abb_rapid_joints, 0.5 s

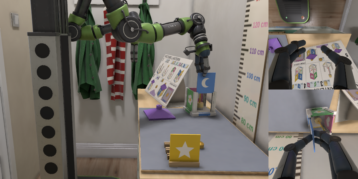R joints -26 22 81 -35 -100 -78, 596 -33 224, 16 15 -98, -19 97 12, 0, tips 0 -8 144, 12 7 146, -12 7 146. L joints 4 -30 138 -40 -98 -108, 273 304 253, 1 0 -100, 9 100 0, 41, tips 0 30 145, 12 -28 147, -12 -28 146. Torso joints 769. Base. Camera 277 -1116 395, 0 97 -23, 100 1 1
T_ROB_R: MoveAbsJ [-25.6,21.6,80.6,-35.2,-99.9,-78.2], vmax, fine, tool0;
T_ROB_R: g_MoveTo 0.0;
T_ROB_R: Set_thumb [0.0,-8.1,144.0];
T_ROB_R: Set_index [11.5,6.7,146.0];
T_ROB_R: Set_middle [-11.5,6.8,146.0];
T_ROB_L: MoveAbsJ [3.9,-29.9,137.9,-39.8,-97.6,-108.3], vmax, fine, tool0;
T_ROB_L: g_MoveTo 40.9;
T_ROB_L: Set_thumb [0.0,29.7,145.2];
T_ROB_L: Set_index [11.5,-28.4,146.6];
T_ROB_L: Set_middle [-11.5,-28.1,146.5];
Set_torso [768.7];
Set_base [0.0,0.0,0.0];

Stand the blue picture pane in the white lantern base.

T_ROB_R: MoveAbsJ [-25.6,21.7,67.9,-34.6,-89.6,-70.9], vmax, fine, tool0;
T_ROB_R: Set_thumb [0.0,13.9,131.9];
T_ROB_R: Set_index [11.5,-12.1,136.3];
T_ROB_R: Set_middle [-11.5,-12.2,136.0];
T_ROB_L: g_MoveTo 40.7;
T_ROB_L: Set_thumb [0.0,29.0,145.4];
T_ROB_L: Set_index [11.5,-28.9,146.6];
T_ROB_L: Set_middle [-11.5,-28.2,146.5];
Set_base [-0.1,-0.1,0.0];
